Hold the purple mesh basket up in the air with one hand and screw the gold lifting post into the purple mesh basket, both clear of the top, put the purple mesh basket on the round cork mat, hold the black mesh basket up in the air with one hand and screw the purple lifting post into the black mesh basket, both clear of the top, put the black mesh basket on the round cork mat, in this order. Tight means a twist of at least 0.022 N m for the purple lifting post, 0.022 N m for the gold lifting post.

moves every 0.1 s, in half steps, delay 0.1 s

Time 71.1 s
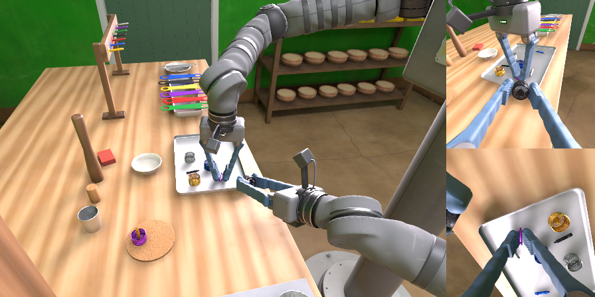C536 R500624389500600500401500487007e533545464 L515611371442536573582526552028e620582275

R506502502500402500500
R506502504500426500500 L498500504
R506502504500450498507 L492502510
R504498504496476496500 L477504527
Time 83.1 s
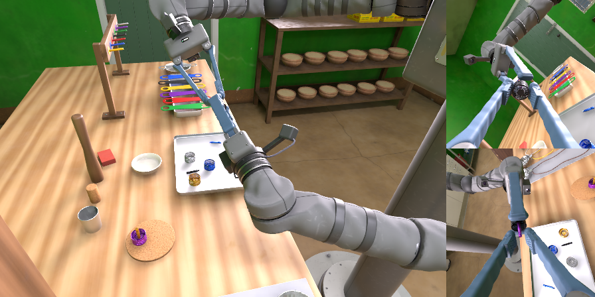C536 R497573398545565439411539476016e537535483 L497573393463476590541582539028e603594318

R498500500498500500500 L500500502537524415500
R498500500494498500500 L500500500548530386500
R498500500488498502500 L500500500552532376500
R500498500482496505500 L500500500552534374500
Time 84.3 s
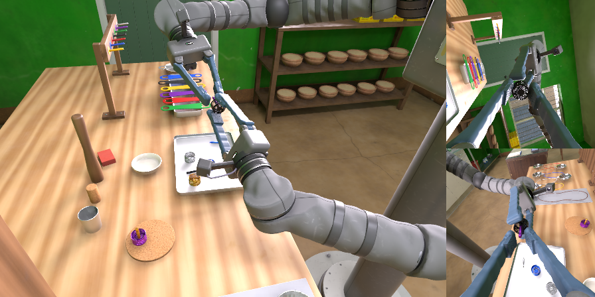C536 R496573397543547423413500452016e541544488 L497572393463475590520404482028e602591311

R498498496463486533500 L500500500552534374500
R500498496465486533500 L500500500552534374500
R500498498465488535500 L500502500554534372500
R500498498467488537500 L500500500554534372500
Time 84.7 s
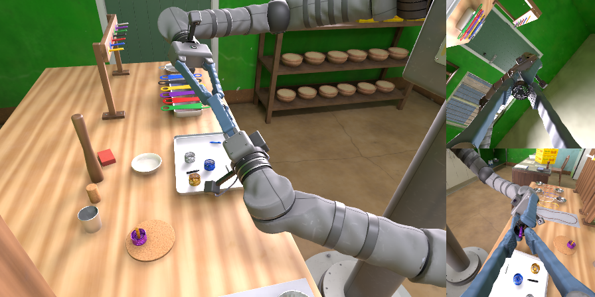C536 R496572397541538417420470448016e543548490 L497573393463476590442431457028e600588307

R502500498467488537500 L502500500554534374500
R502498496469490537500 L500500500554534374500
R502498494471492535500 L500500500554536374500e489482480
R502500496475492531500 L500500500554536374500
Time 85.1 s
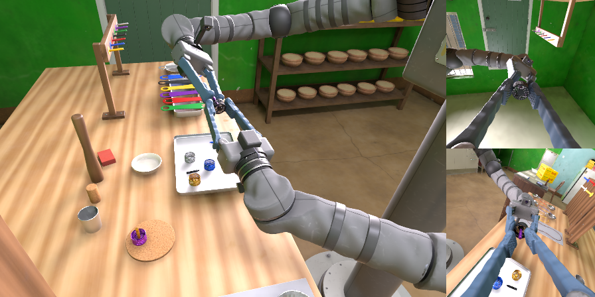C536 R496572396538530413434443451016e545552491 L497573393463476590407510464028e599584302

R502500496477494527500 L500500500552534374500
R502500498483494521500 L500500500552534374500
R500498498487496518500 L502500500552534374500
R500500500490498512500 L502500500554534374500
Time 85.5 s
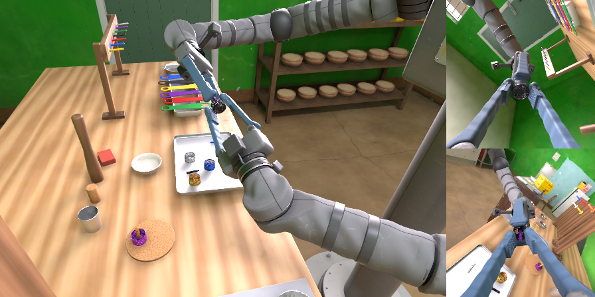C536 R496572396538525411446428457016e546554491 L497573393463476590442582498028e596580298

R500500500494500508484 L500500500550532382500
R500500500496500504500 L500500500535522419500
L500500498517512459500
L500500500
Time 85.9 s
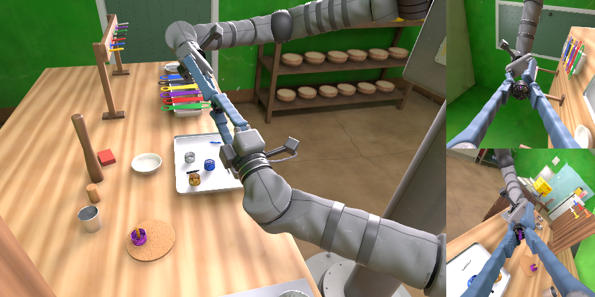C536 R496572395537524410449424459009e547555491 L498573393463476590495597524028e594576295

hold
hold
hold
hold
R500500500519512455500 L500500500481488545500
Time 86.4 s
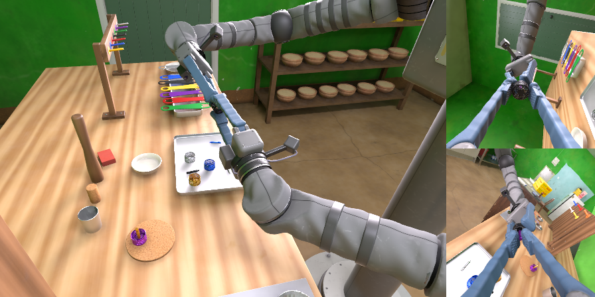C536 R496572395537524410449424459004e547555491 L497573393463476590496597524028e594575295

R500500500537524411500 L500500500463476589500
R502500500550532380500 L500500500452468618500
R500500500552532376500 L500502502448466624500e519538527
R500500500552534374500 L500500502448466626500
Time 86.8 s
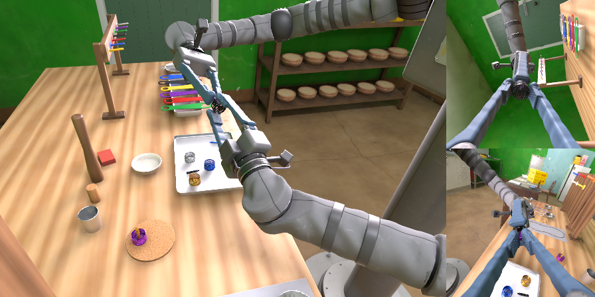C536 R496572395537524410411483459004e546553492 L497573393463476590437577495028e596580298

R500500500554534374500 L500502502448466626500
R500500500554534374500 L500500500448466626500
R500500500554534374500 L500500500448466626500
R500500500552534372500 L500500500446466626500
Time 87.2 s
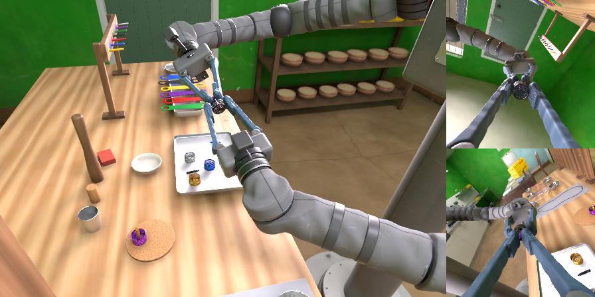C536 R496572395537524410424563486004e546551493 L497573393463476590407503463028e599585303

R500500500554534374500 L502500502446466626500
R498500498554534374500 L500500500446466626500
R498500500554534374500 L500500500448466626500
R498500500554534374500 L500498502448468626500
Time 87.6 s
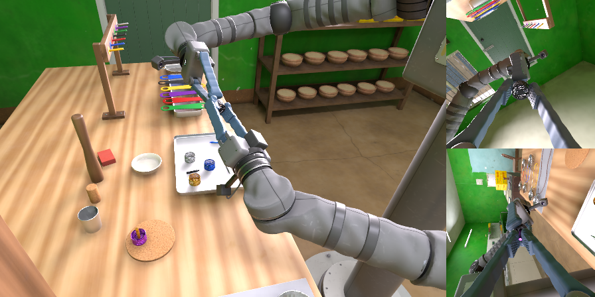C536 R496572395537524410494597523004e545548493 L497573392463476590447426458028e601588307

R500500500554534374500 L502498502446468626500
R500500500554534374500 L502498500446466628500
R500502500554534374500 L502498500448466628500
R500502500554534374500 L500498500448466626500
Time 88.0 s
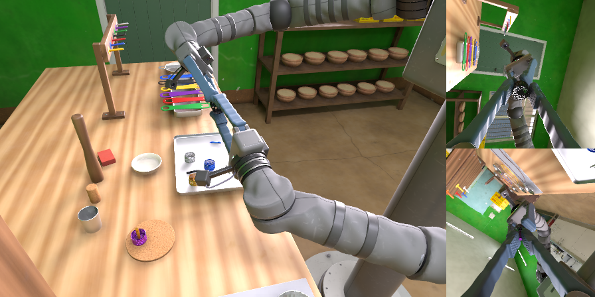C536 R496572395537524410568559544004e545545494 L497573393463476590526405485028e602590311

R498502500554534372500 L500498500448466626500
R500502500554534372500 L502498500448466628500
R500502500554534374500e492474500 L500498500448466628500
R500502502554532374500 L500498502448466626500
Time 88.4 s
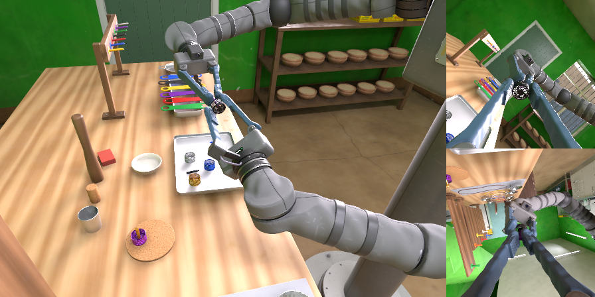C536 R496572395537524410592476531004e544542494 L497573393463476590586454523028e603592314

R500502500554532374500 L502498500448466626500
R500502500554534374500 L502498500446466626500
R500502500554534374500 L500498500446466626500
R500502502554534374500 L500498502446466626500
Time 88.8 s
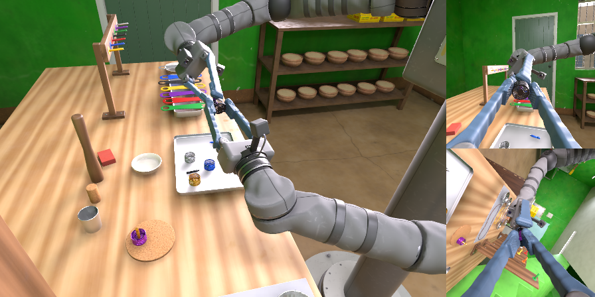C536 R496572395537524410547412496004e543538494 L497573393463476590582537544028e603593317

R500502500550532380510 L500500500450470620500e501506518
R500502500535522417507 L500500500467478583500
L500500500483490541500
hold
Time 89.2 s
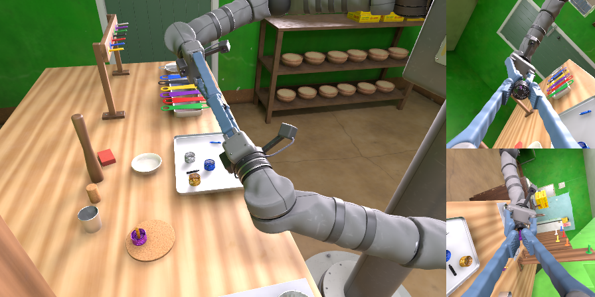C536 R496572395537524410491405471014e542535494 L497572393463476590541583539028e604594319

hold
R500498498500500500500
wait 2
R500500500
hold
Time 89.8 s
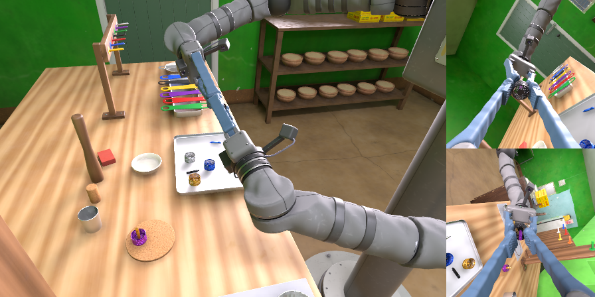C536 R496572395537524410491405471013e542535494 L497573393463476590540583539028e603594319

hold
R500500500481488545500 L500500500519512455500
R500500500463476589500 L500500500537524413500
R500500500450468618500 L500500500550532382500
R500500500448466624500 L500500500552532376500
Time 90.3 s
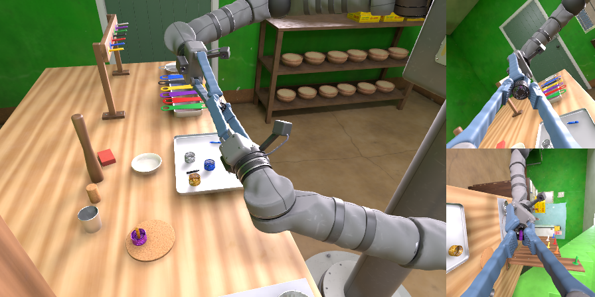C536 R496572395537524410535407490013e543537494 L497572393463476590575550544028e603593318

R500502500446466626500e504516502 L500500498554532374500
R500500500446466626500 L500500498554534374500
R500500500446466626500 L500500500554534374500
R500500500446466626500 L500500500552534374500
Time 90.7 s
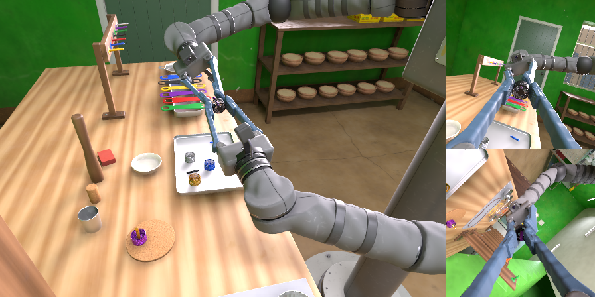C536 R496572395537524410589463527013e543541494 L497572393463476590590467528028e603592315

R500500500446466626500 L500500500552534374500
R500500500446468626500 L500500500554534374500e496494488
R500500500446468626500 L500500500554534374500e498494488
R500500500446466628500 L500502500554534374500e496492486
